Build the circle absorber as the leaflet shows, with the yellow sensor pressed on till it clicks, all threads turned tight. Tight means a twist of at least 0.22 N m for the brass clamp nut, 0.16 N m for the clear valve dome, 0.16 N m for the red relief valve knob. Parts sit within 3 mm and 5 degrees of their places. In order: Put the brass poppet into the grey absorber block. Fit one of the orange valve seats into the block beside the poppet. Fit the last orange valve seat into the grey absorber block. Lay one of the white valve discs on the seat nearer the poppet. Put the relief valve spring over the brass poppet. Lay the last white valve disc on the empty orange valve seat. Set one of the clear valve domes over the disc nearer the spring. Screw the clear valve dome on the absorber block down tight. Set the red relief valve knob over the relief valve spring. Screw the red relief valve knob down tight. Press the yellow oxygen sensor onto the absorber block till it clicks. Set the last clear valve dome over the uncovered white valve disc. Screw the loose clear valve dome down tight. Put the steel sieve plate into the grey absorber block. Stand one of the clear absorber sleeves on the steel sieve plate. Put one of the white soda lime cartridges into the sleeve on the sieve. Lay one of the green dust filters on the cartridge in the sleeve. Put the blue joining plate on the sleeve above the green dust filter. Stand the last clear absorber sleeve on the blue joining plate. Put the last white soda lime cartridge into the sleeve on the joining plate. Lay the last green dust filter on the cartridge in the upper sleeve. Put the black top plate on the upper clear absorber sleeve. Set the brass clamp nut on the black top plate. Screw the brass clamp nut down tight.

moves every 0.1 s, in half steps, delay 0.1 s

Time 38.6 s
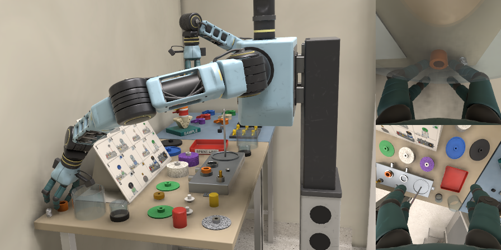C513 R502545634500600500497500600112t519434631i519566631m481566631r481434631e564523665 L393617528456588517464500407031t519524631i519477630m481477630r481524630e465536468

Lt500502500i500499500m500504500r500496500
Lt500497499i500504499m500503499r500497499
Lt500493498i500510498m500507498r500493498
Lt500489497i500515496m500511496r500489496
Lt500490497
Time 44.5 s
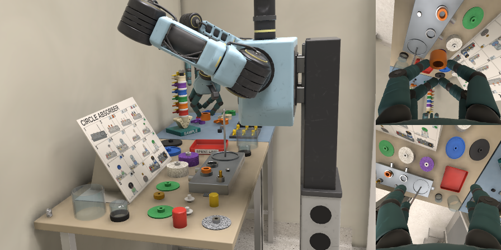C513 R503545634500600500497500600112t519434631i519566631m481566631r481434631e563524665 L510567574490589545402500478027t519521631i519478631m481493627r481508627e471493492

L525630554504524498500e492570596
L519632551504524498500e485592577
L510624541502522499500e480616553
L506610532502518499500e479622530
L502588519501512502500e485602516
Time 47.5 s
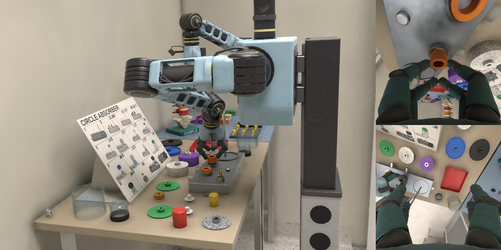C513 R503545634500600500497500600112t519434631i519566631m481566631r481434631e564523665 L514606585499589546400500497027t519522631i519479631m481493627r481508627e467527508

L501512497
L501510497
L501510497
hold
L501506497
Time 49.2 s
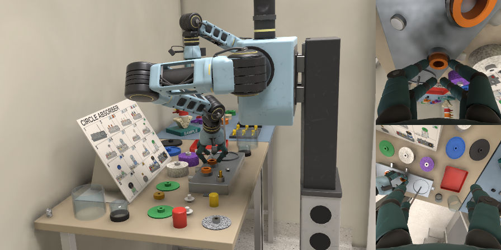C513 R503545634500600500497500600112t519434631i519566631m481566631r481434631e564523665 L514609585499589546400500497040t519529631i519473631m481485628r481516628e467530508

Lt500501500r500511502
Lm500493502r500506501
Lm500496501r500504501
hold
Lr500502500
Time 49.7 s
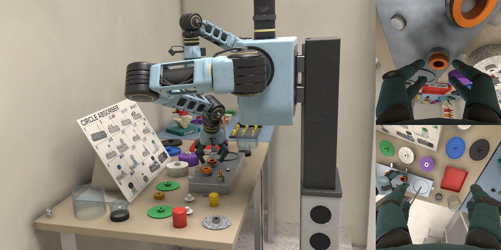C513 R503545634500600500497500600112t519434631i519566631m481566631r481434631e564523665 L514609585499589547400500497048t519532631i519468631m481469631r481531631e467530508

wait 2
L503476497
L501454493498500501500t500495500i500505500m500505500r500495500e497464497
L492434473491500500500e493440479
L479430446482502499500t500495500i500505500r500495500e491426462
L468446416476502500500t500497499i500505499m500505499r500495499e486434436
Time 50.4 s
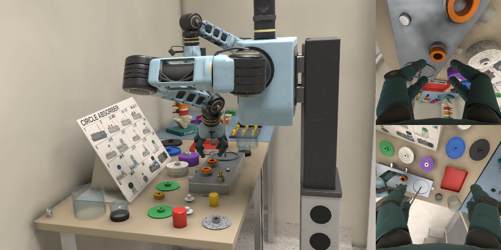C513 R503545634500600500497500600112t519434631i519566631m481566631r481434631e564523665 L513601583499590544400500497040t519528631i519472631m481472631r481528631e467525507

L460470395473500499500t500493498i500510498m500510498r500490498e490446425
L457494383471500500500t500499500i500501500m500501500r500499500e491462418
L454508380471500498500m500498501e494472415
L454518382471500498500e497480418
L454526382471500498500e501486420
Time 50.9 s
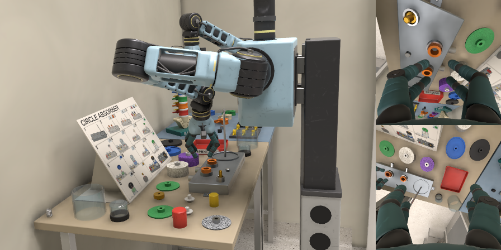C513 R502545634500600500497500600112t519434631i519566631m481566631r481434631e563524665 L503598559500597525400500498034t519525631i519475631m481475631r481525631e464513488

L457532383469500499500e502492428
L456536386471500500500e507498433
L462544399473500499500e505504449
L470550417476500500500
L480550443480500500500
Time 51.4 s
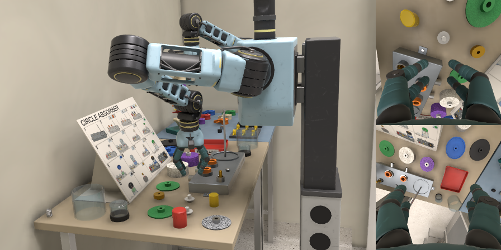C513 R503545634500600500497500600112t519434631i519566631m481566631r481434631e564523665 L494606537500600507400500498035t519526631i519475631m481474631r481525631e464513474

L489544466485500500500
L494530483
hold
L501506497498500501500
hold
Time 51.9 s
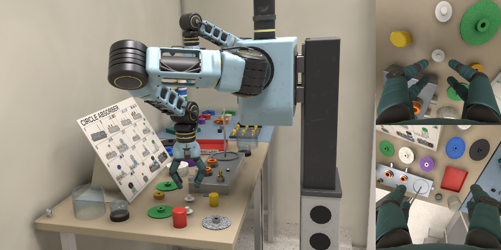C513 R502545634500600500497500600112t519434631i519566631m481566631r481434631e564523665 L493612533500600500400500498035t519526631i519475631m481474631r481525631e464516475

hold
L501498497
L501504497
L501514497
L503528497
L504536498
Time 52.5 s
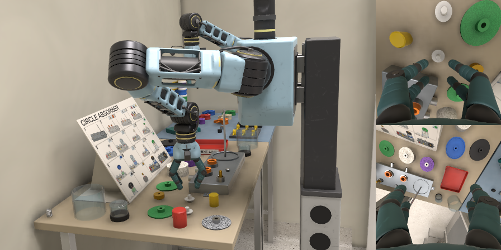C513 R503545634500600500497500600112t519434631i519566631m481566631r481434631e564523665 L492613533500600500400500498035t519526631i519475631m481474631r481525631e464517476

L502536499
L502530499500500500500
L501520497
L501512497
hold
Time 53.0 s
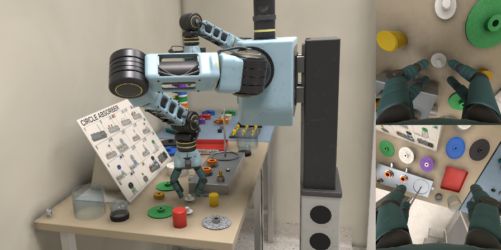C513 R502545634500600500497500600112t519434631i519566631m481566631r481434631e564523665 L493619533500600499400500498035t519526631i519475631m481474631r481525631e463521478

hold
Lt500495500i500505500m500506500r500495500
hold
Lt500495500
Lt500494500i500505500m500506500r500495500
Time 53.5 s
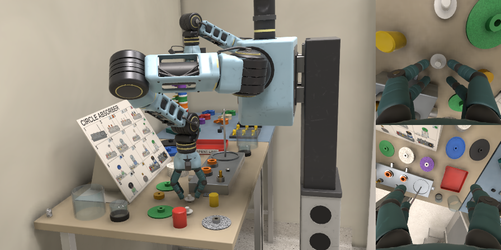C513 R503545634500600500497500600112t519434631i519566631m481566631r481434631e564523665 L493620533500600500400500498029t519522631i519477631m481478631r481523631e463521478

Lt500495500i500505500m500506500r500495500
Lt500495500m500506500r500495500
Lt500494500i500505500m500506500r500495500
Lt500495500i500505500m500506500r500495500
Lt500495500r500495500
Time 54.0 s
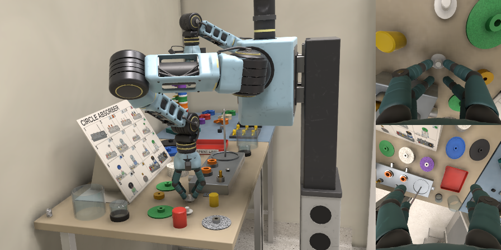C513 R503545634500600500497500600112t519434631i519566631m481566631r481434631e564523665 L493620533500600500400500498014t519514631i519484631m481486631r481516631e463521478

Lt500499500i500499500r500495500
Lt500497498i500504498m500504498r500498499
Lt500494497i500509496m500508496r500494497
Lt500491496i500514494m500512494r500490495
hold
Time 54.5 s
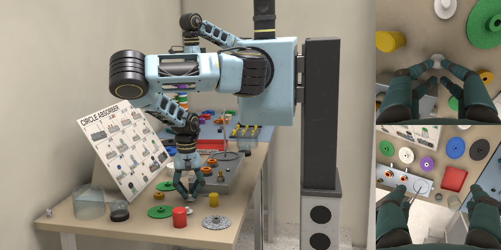C513 R502545634500600500497500600112t519434631i519566631m481566631r481434631e564523665 L493620533500600500400500498012t519512631i519484631m481493629r481509630e463521478

L501498497i500515495
L501494497
L501484497
L502470499e502476495
L502448499e505464487
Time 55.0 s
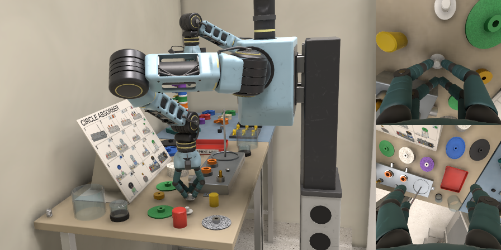C513 R502545634500600500497500600112t519434631i519566631m481566631r481434631e564523665 L493618533500600499400500498012t519512631i519484632m481495628r481508629e463521477

L502426499e509450482
L501416497
L501418497
L501430497
L501444497
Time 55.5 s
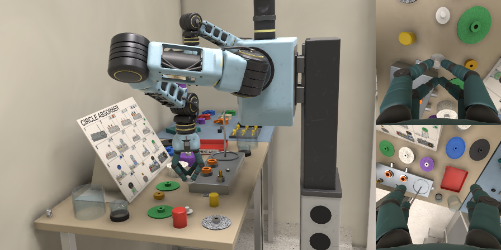C513 R503545634500600500497500600112t519434631i519566631m481566631r481434631e564524665 L493604533500600500400500498012t519512631i519484632m481495628r481508629e465512473

L502462499
hold
hold
hold
hold
R503502497 L503504497
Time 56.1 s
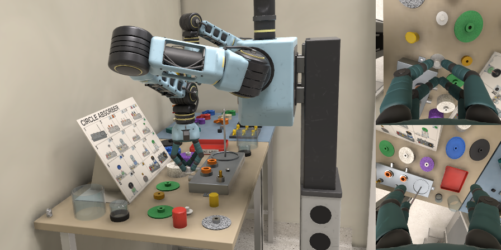C513 R502545634500600500497500600112t519434631i519566631m481566631r481434631e564524665 L493597533500600500400500498012t519512631i519484632m481495628r481508629e466508471

R503516497e498518501 L503516497e500514500
R501536497e500534500 L501536497e501532502
R502554499e500552500 L501554497e499550503
R502560499e503554501 L501560497e499556503
R501558497e502554499 L502560499e499556503
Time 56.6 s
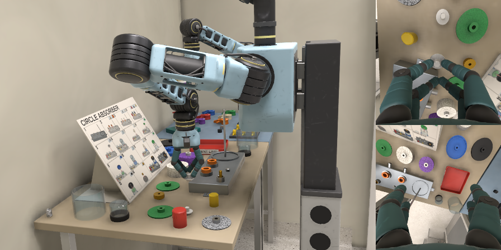C513 R503553634500600500497500600112t519434631i519566631m481566631r481434631e564530665 L493605533500600500400500498012t519512631i519484632m481495628r481508629e466514471

R503552497e497554499 L502552499e500554500
R503536497e491550500 L502538499e503546497
hold
R501506497
hold
